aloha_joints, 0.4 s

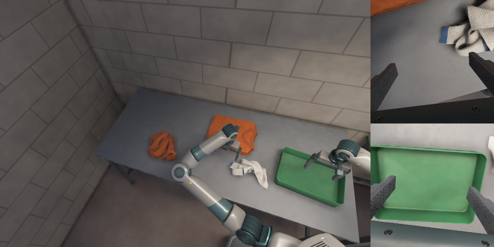R joints 121 13 -89 91 -60 97 -100, 523 16 256, 0 0 -100, 0 100 0, 128. L joints 158 78 -133 113 110 -107 32, 422 508 183, 0 0 -100, 0 -100 0, 128. Torso joints 524. Base. Camera -139 340 1342, 45 37 -81, 52 -85 -10
[2.752, 1.369, -2.326, 1.964, 1.915, -1.873, 0.562, 1.00, 2.109, 0.226, -1.545, 1.586, -1.042, 1.700, -1.739, 1.00, 0.524, 0.000, 0.000, 0.000]

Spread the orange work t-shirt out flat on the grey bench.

[2.754, 1.373, -2.326, 1.965, 1.915, -1.875, 0.562, 1.00, 2.110, 0.225, -1.545, 1.587, -1.042, 1.700, -1.738, 1.00, 0.524, -0.025, 0.079, 0.090]
